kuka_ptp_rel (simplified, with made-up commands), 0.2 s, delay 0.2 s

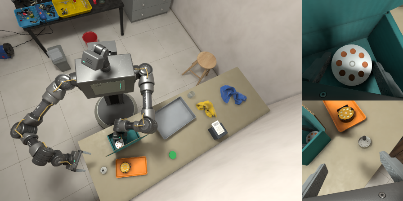R joints 66 51 -54 102 -71 2 -110, 570 -238 179, 27 58 -77, 91 -42 0, 100. L joints 90 -5 -126 109 -59 -47 6, 487 -3 23, 57 -17 -81, -28 -96 0, 80. Torso joints 735. Base. Camera 595 48 1367, -30 21 -93, 22 97 14

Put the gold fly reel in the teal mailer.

R: PTP_REL {A1 1.70, A2 -1.69, A3 -2.47, A4 -1.56, A5 0.51, A6 -0.77, A7 0.22}
R: GRIP(97.0)
L: PTP_REL {A1 1.36, A2 0.08, A3 0.79, A4 1.15, A5 -1.17, A6 0.93, A7 1.27}
